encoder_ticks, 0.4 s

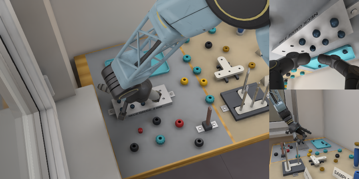R joints -42 41 3 109 -66 35 47, 646 378 826, 49 -21 -85, 56 82 12, 15, tips 0 -20 157, 30 124 157, 0 18 160, -30 125 157. Torso joints 447. Base. Camera -47 462 1715, 62 -6 -78, -19 -98 -8
1574,2511,2082,3291,1300,2442,2583,15,0,-20,157,30,124,157,0,18,160,-30,125,157,447,0,0,2048

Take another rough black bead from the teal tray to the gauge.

1622,2516,2111,3261,1343,2435,2505,15,0,-20,158,30,124,157,0,18,160,-30,125,157,447,0,0,2048
